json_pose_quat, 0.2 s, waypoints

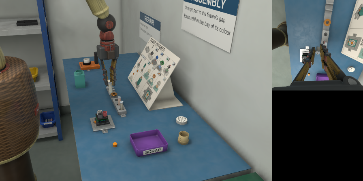R 506 175 159, 1 1 -100, 95 32 1, 18. Base. Camera 505 -951 670, 10 89 -45, 99 -11 1
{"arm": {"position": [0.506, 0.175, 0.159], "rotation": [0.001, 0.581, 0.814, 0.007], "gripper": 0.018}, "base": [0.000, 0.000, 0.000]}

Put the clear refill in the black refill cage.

{"arm": {"position": [0.478, 0.119, 0.165], "rotation": [0.002, 0.416, 0.909, 0.003], "gripper": 0.013}, "base": [0.001, 0.000, 0.000]}
